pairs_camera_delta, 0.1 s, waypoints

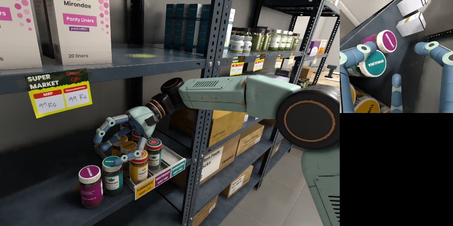R -160 93 497, -71 61 -36, -70 -66 26, 68, tips 0 -43 146, 35 20 146, -37 22 146. Base. Camera 1295, 8 -91 -40

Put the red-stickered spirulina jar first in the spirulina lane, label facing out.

position x=+1 y=-9 z=+4 rotation rx=-1.9 ry=+11.9 rz=+6.3 grip=+2 thumb thumb_x=+0 thumb_y=+0 thumb_z=+0 index index_x=+2 index_y=+1 index_z=+1 middle middle_x=+1 middle_y=+0 middle_z=+0 | base forward=+0 left=+1 turn_left=+0.0
